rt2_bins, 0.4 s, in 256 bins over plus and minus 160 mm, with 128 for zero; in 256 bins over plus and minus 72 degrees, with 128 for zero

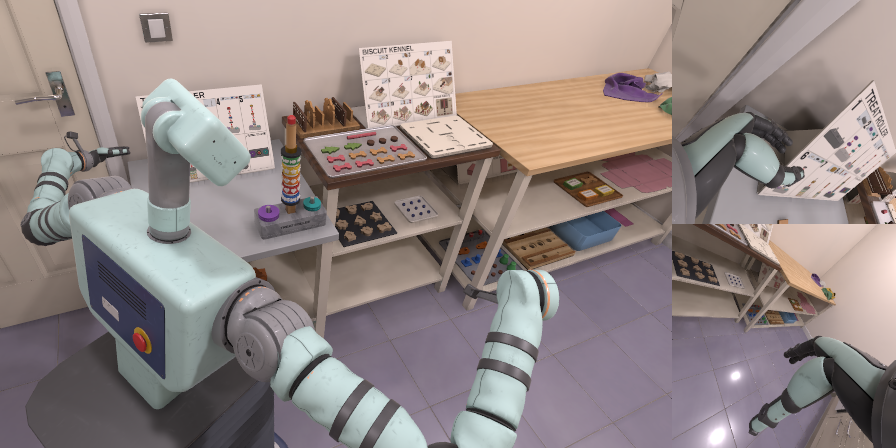R 430 -497 268, 0 0 -100, 100 0 0, 81, tips 13 -10 103, 18 89 104, 3 90 105. L 358 721 139, 88 -48 -1, -41 -76 50, 30, tips 12 -18 105, 20 -61 105, 5 -60 105. Base. Camera -212 -526 942, 62 43 -65, 62 -78 8

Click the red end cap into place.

0 128 128 128 128 128 128 0 128 128 128 128 128 128 128 128 128 93 100 134 128 128 128 160 128 128 128 128 128 128 128 128 128 128 128 128
